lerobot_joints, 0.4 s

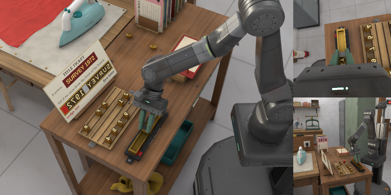R joints -1 30 92 39 51 100, 534 63 64, 21 49 -85, 85 -51 -9, 20. Torso joints 361. Base. Camera 533 725 1124, -1 -60 -80, -100 2 -1
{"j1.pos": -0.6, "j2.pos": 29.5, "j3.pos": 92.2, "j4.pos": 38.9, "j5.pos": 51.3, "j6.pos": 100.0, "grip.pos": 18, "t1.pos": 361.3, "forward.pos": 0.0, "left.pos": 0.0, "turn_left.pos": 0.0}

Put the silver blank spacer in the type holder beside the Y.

{"j1.pos": -1.5, "j2.pos": 28.5, "j3.pos": 95.4, "j4.pos": 39.5, "j5.pos": 45.1, "j6.pos": 96.9, "grip.pos": 11, "t1.pos": 361.3, "forward.pos": 0.1, "left.pos": 0.1, "turn_left.pos": 0.0}
